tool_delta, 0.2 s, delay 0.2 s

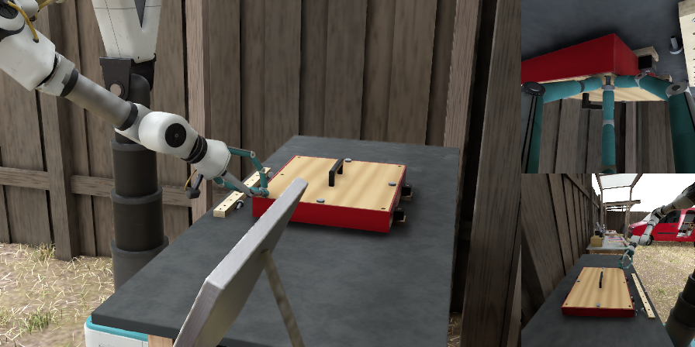R 5 444 1325, 65 56 52, -36 -38 85, 12, tips 0 -15 199, 14 7 200, -5 3 199. Base. Camera 521, 0 30 96, 100 0 0

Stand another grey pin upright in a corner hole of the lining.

R503499501500501500506t500502500i498502500m519488490 B500500500
